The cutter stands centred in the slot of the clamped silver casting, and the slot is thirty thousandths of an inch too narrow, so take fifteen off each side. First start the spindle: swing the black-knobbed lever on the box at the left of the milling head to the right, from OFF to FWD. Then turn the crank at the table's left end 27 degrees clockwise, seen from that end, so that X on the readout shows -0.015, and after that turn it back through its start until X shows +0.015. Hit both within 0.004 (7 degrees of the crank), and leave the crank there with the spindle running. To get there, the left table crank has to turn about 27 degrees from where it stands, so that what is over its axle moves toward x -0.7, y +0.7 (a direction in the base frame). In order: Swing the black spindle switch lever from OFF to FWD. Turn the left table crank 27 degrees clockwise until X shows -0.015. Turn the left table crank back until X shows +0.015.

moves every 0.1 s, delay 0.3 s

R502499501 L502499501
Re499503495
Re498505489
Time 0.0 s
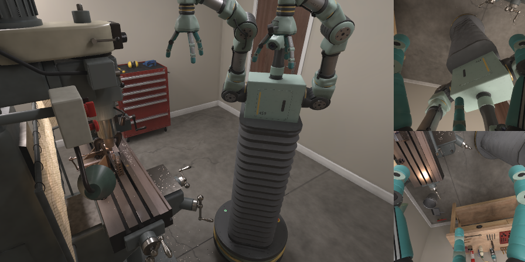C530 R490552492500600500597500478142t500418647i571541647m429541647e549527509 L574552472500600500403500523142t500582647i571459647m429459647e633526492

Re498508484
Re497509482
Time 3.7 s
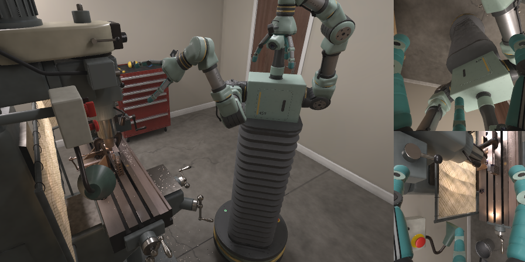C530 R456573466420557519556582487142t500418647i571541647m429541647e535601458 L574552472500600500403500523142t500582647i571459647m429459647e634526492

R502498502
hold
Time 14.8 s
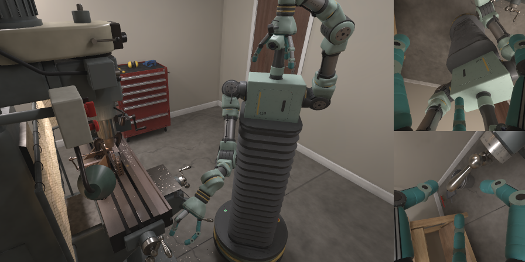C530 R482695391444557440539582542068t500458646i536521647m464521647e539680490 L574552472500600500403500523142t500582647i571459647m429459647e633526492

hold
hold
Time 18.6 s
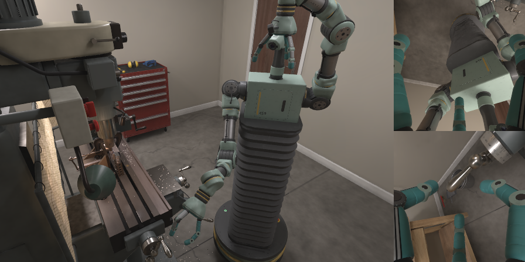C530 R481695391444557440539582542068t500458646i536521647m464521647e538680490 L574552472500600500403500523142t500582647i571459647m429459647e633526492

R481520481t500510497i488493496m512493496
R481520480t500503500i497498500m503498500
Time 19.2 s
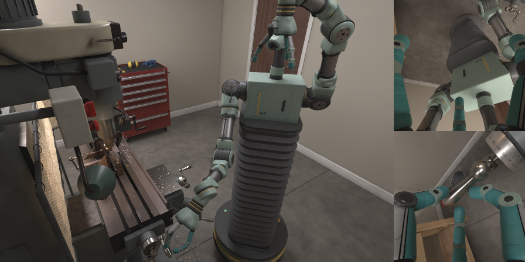C530 R474703383444557440539582542034t500474646i521512645m479512646e533674485 L574552472500600500403500523142t500582647i571459647m429459647e633526492

R507507503500500501500t500495503i515506507m484505506
R510507505499500501500t500496503i509504504m489504504
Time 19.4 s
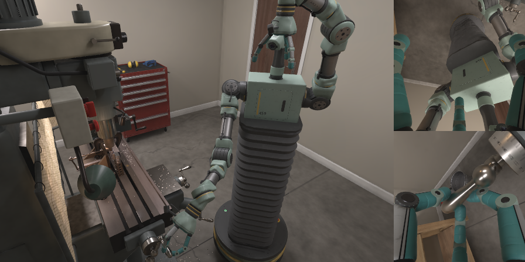C530 R472705381444557440539582542018t500478644i511509641m489509642e531672483 L574552472500600500403500523142t500582647i571459647m429459647e633526492

R511506506498500502500i502501501m497502501
R511507507497500503500m501500500
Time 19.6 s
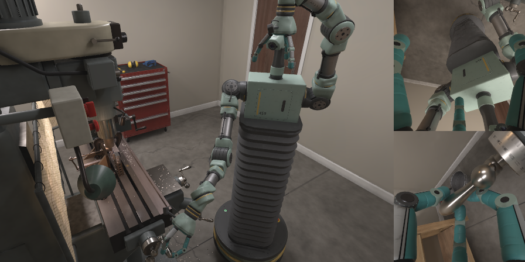C530 R472706381444557440539582541029t500475646i518511645m483511645e530671482 L574552472500600500403500523142t500582647i571459647m429459647e633526492

R512509508497500504500t500505498
R513510508496499504500t500508497i499500499
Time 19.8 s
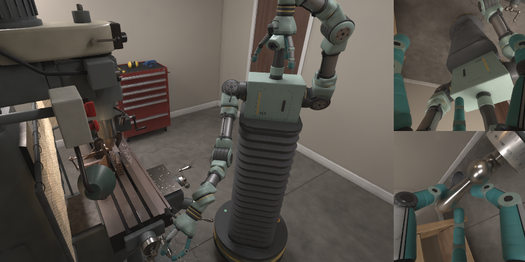C530 R473707381443556440539583541041t500470648i524514647m476513647e531672483 L574552472500600500403500523142t500582647i571459647m429459647e633526492

R514511508497499504500t500512496
R514511508497499503500t500517496
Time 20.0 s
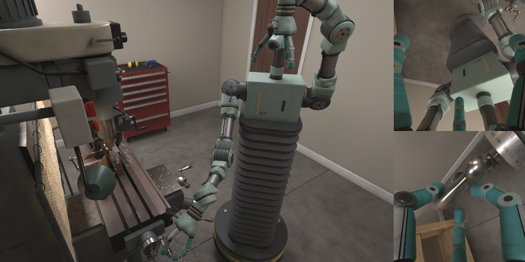C530 R474708382442554439538584539043t500465650i523513647m476513647e532673484 L574552472500600500403500523142t500582647i571459647m429459647e633526492

R513510508497500503500t500519495
R511509507t500521494
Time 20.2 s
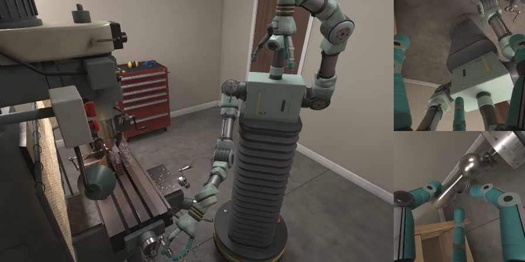C530 R474709382441552438536586538045t500462649i522513647m477513647e533675485 L574552472500600500403500523142t500582647i571459647m429459647e633526492

Rt500522493
R507507505t500521493
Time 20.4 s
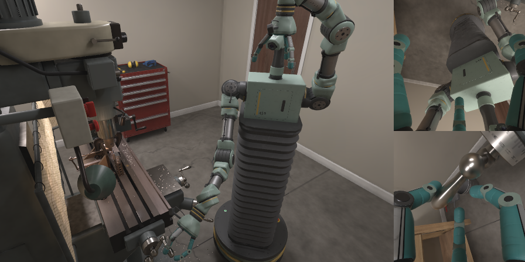C530 R475710383441550437534587536044t500463649i522513646m477513647e535676487 L574552472500600500403500523142t500582647i571459647m429459647e634526492

R506506504t500521492
Rt500520492
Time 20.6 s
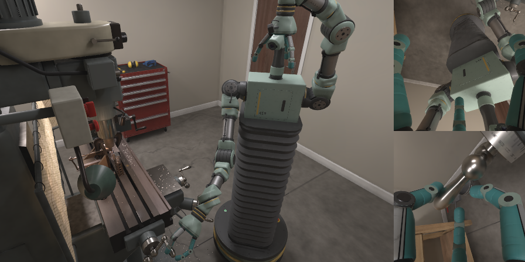C530 R476710383440548436533588535041t500466649i522513646m477513647e536677488 L575552472500600500403500523142t500582647i571459647m429459647e634526492

hold
Rt500518493
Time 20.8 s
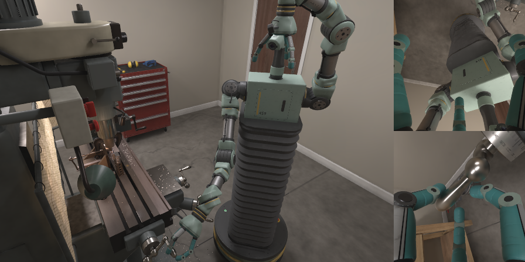C530 R477711384440547436533588534039t500470648i522513646m477513647e536678488 L574552472500600500403500522142t500582647i571459647m429459647e634526492

Rt500518493
hold
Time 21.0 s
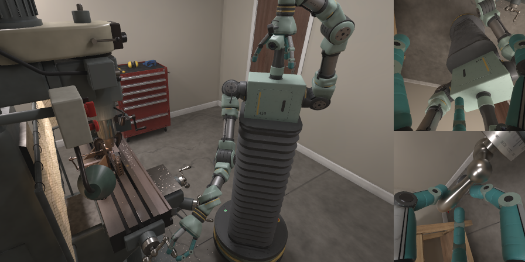C530 R477711383440547436533588534037t500472647i522513646m477513647e536678488 L574552472500600500403500522142t500582647i571459647m429459647e633526492

hold
hold
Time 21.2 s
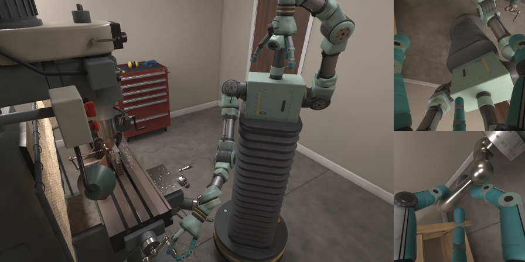C530 R477711383440547436532588534037t500474646i522513646m477513647e536678488 L574552472500600500403500523142t500582647i571459647m429459647e633526492

Rt500516494
hold
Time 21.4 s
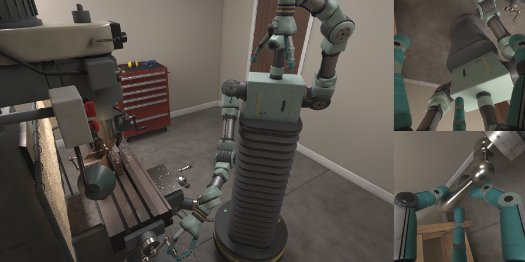C530 R477711383440547436532588534036t500475646i522513646m477513647e536678488 L574552472500600500403500523142t500582647i571459647m429459647e633526492

hold
Rt500515494
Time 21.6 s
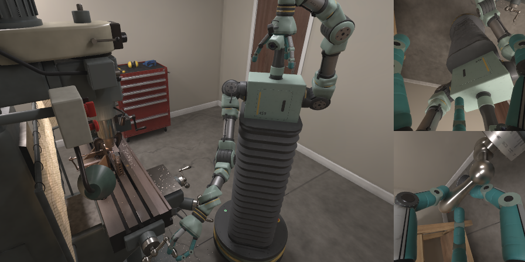C530 R477711383440547436532588534036t500475646i522513646m477513647e536678488 L574552472500600500403500523142t500582647i571459647m429459647e633526492

hold
Rt500514494
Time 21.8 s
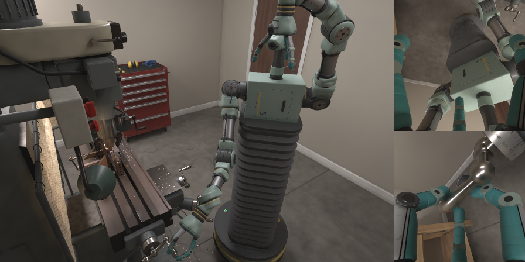C530 R477711383440547436532588534035t500475646i522513646m477513647e536678488 L574552472500600500403500523142t500582647i571459647m429459647e633526492

hold
hold
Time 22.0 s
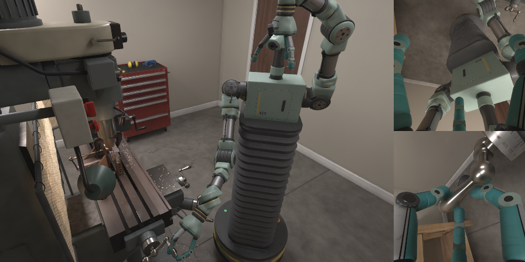C530 R477711383440547436532588534035t500475646i522513646m477513647e536678488 L574552472500600500403500523142t500582647i571459647m429459647e633526492

hold
hold
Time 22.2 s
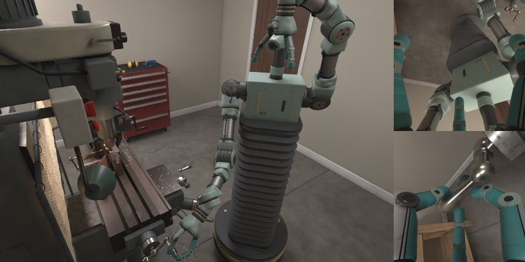C530 R477711383440547436532588534036t500475646i522513646m477513647e536678488 L574552472500600500403500523142t500582647i571459647m429459647e633526492

Rt500513494
hold
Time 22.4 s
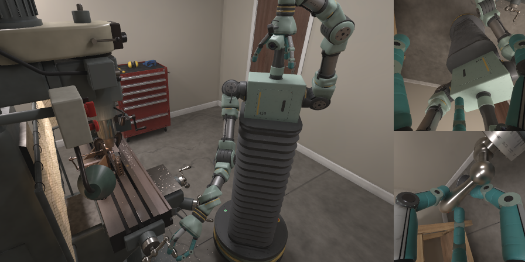C530 R477711383440547436532588534036t500475646i522513646m477513647e536678488 L574552472500600500403500523142t500582647i571459647m429459647e633526492

hold
Rt500513495
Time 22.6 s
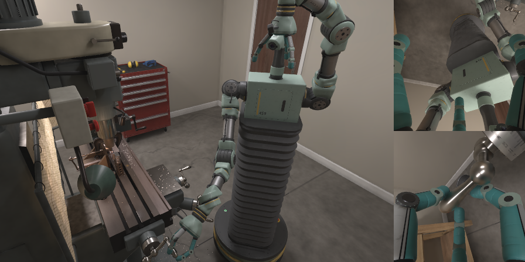C530 R477711383440547436532588534036t500475646i522513646m477513647e536678488 L574552472500600500403500523142t500582647i571459647m429459647e633526492

hold
hold
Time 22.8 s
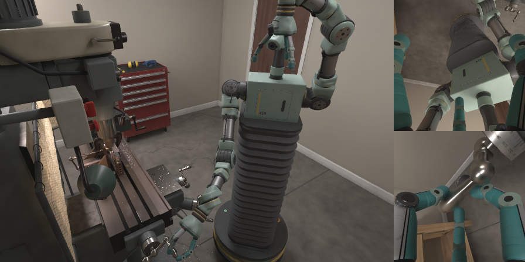C530 R477711383440547436532588534036t500475646i522513646m477513647e536678488 L574552472500600500403500523142t500582647i571459647m429459647e633526492

Rt500513495
hold
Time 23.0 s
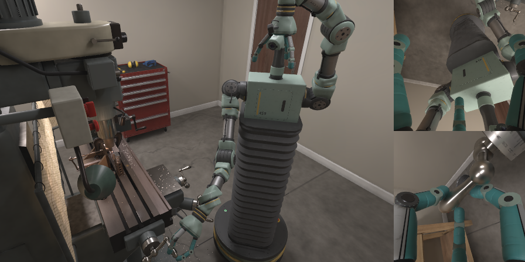C530 R477711383440547436532588534036t500475646i522513646m477513647e536678488 L574552472500600500403500523142t500582647i571459647m429459647e633526492

hold
hold
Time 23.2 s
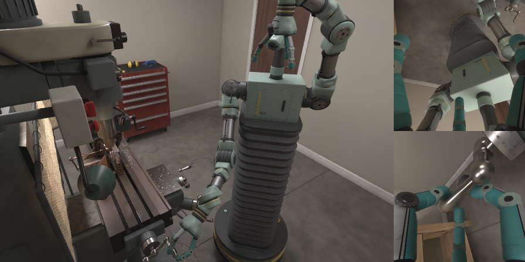C530 R477711383440547436532588534036t500475646i522513646m477513647e536678488 L574552472500600500403500523142t500582647i571459647m429459647e633526492

hold
Rt500512495
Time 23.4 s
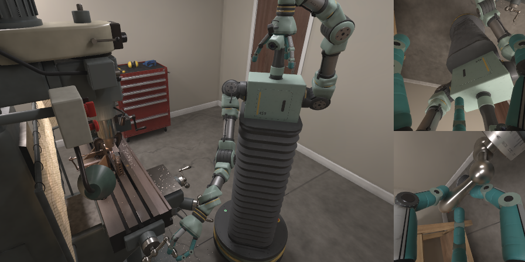C530 R477711383440547436532588534036t500475646i522513646m477513647e536678488 L574552472500600500403500523142t500582647i571459647m429459647e633526492

hold
hold
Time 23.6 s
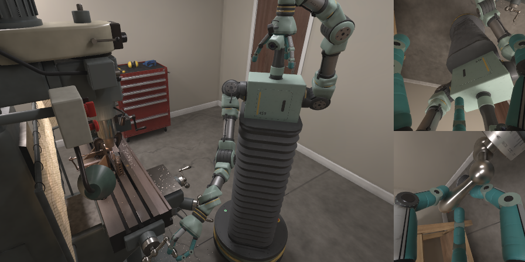C530 R477711383440547436532588534036t500475646i522513646m477513647e536678488 L574552472500600500403500523142t500582647i571459647m429459647e633526492

hold
hold
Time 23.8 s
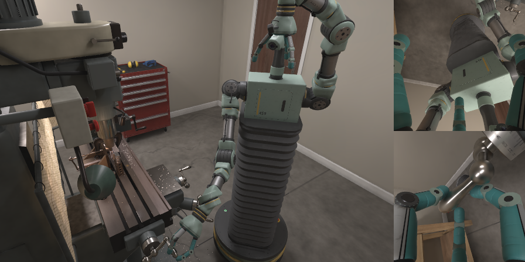C530 R477711384440547436532588534036t500474646i522513646m477513647e536678488 L574552472500600500403500523142t500582647i571459647m429459647e633526492

hold
hold
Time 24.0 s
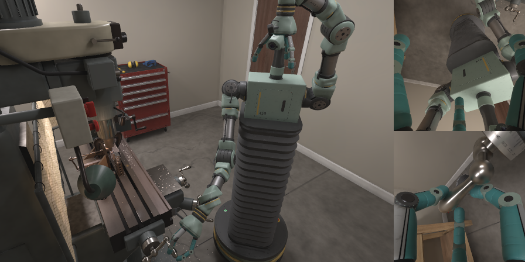C530 R477711384440547436532588534036t500474646i522513646m477513647e536678488 L574552472500600500403500523142t500582647i571459647m429459647e633526492

hold
hold
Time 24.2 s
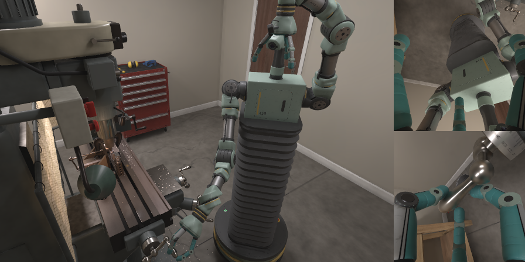C530 R477711384440547436532588534036t500474646i522513646m477513647e536678488 L574552472500600500403500523142t500582647i571459647m429459647e633526492

hold
hold
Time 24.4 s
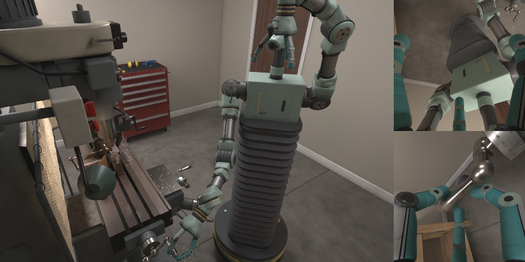C530 R477711384440547436532588534036t500474646i522513646m477513647e536678488 L574552472500600500403500523142t500582647i571459647m429459647e633526492

hold
hold
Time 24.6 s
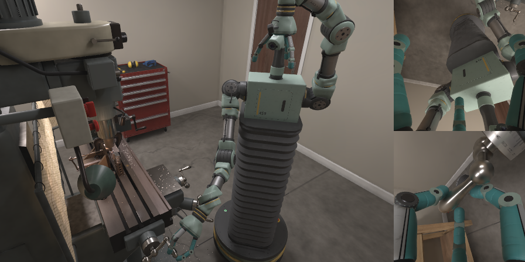C530 R477711384440547436532588534036t500474646i522513646m477513647e536678488 L574552472500600500403500523142t500582647i571459647m429459647e633526492

hold
R504504504
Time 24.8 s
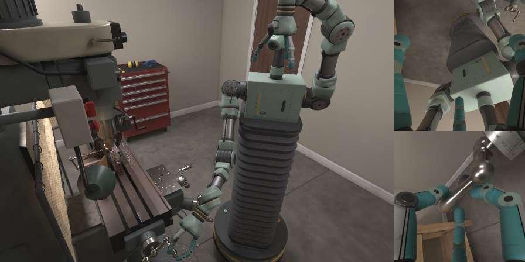C530 R477711384440547436532588534036t500474646i522513646m477513647e536678488 L574552472500600500403500523142t500582647i571459647m429459647e633526492

hold
hold
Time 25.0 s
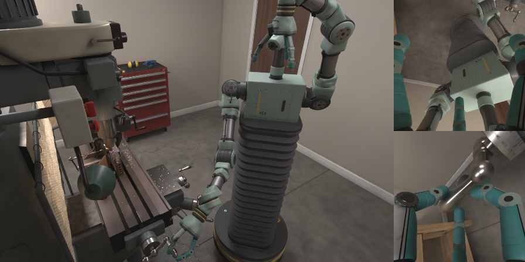C530 R477711384440547436532588534036t500474646i522513646m477513647e536678488 L574552472500600500403500523142t500582647i571459647m429459647e633526492

hold
hold
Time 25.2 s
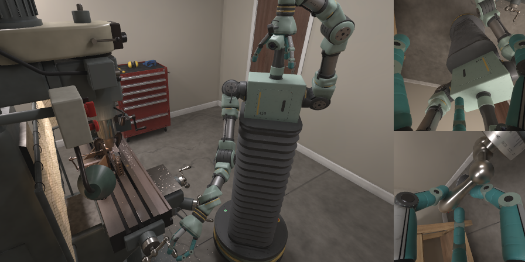C530 R477711384440547436532588534036t500474646i522513646m477513647e536678488 L574552472500600500403500523142t500582647i571459647m429459647e633526492

hold
hold
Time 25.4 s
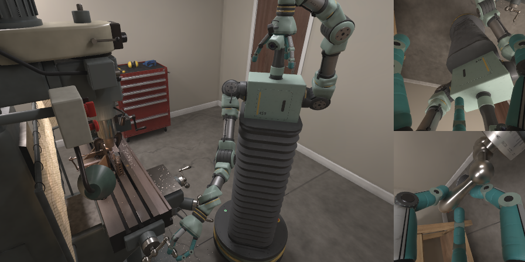C530 R477711384440547436532588534036t500474646i522513646m477513647e536678488 L574552472500600500403500523142t500582647i571459647m429459647e633526492

Rt500512496
hold
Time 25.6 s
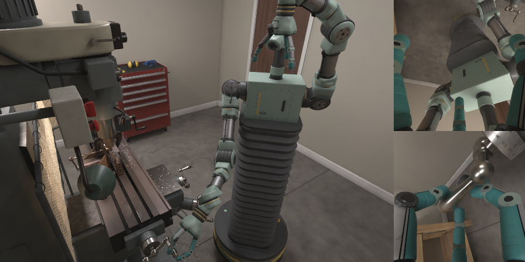C530 R477711384440547436532588534036t500474646i522513646m477513647e536678488 L574552472500600500403500523142t500582647i571459647m429459647e633526492

hold
R503503504i501500500
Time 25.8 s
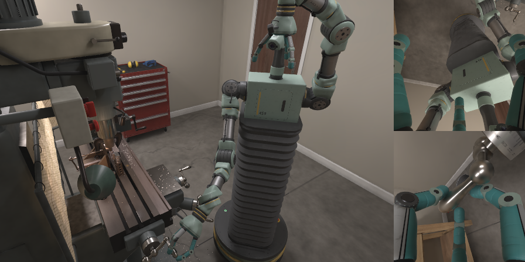C530 R477711384440547436532588534036t500474646i522513646m477513647e536678488 L574552472500600500403500523142t500582647i571459647m429459647e633526492

R501499502t500510495i502501500m499501499
R498494500
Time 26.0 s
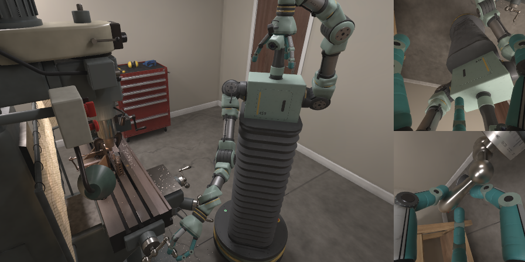C530 R477711384440547436532588534037t500474647i522513646m477513647e536678488 L574552472500600500403500523142t500582647i571459647m429459647e633526492

R498490500t500510496m499501500
R499486501t500508497
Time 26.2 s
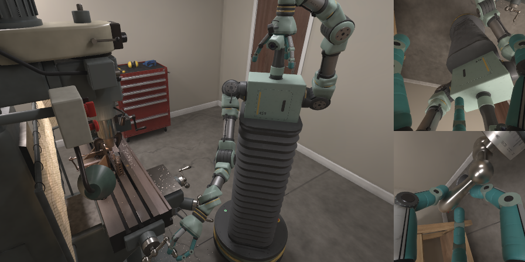C530 R477711384440547436532588534037t500474647i523513646m477513647e536678488 L574552472500600500403500523142t500582647i571459647m429459647e633526492

R499484501t500505498
R498484500t500502499
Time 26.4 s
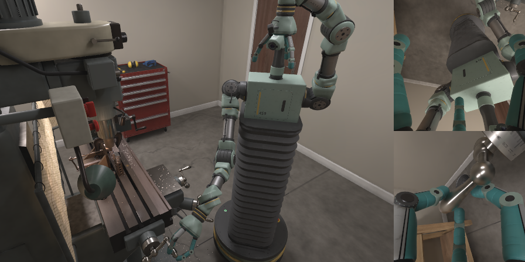C530 R477710383440548436533588535037t500476645i524514646m476514646e536678488 L574552472500600500403500523142t500582647i571459647m429459647e633526492

R496485499501500499500t500499500
R493484497t500493502
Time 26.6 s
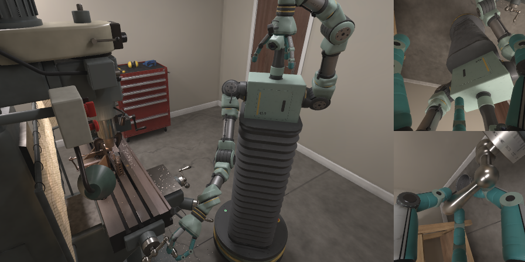C530 R476709383440548436533588535035t500480644i524514646m476514647e536677487 L574552472500600500403500523142t500582647i571459647m429459647e633526492

R491482496502500498500t500491503i501497500m500497499
R489480495503500498500m501495499
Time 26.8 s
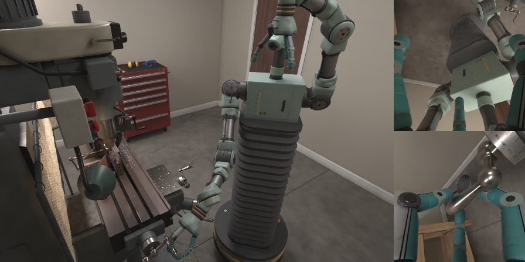C530 R476707383440549436533587535035t500481643i523516646m476516647e536677487 L574552472500600500403500523142t500582647i571459647m429459647e633526492

R488478494504499498500i501495500
R487479494504499497500i503491500m502492499
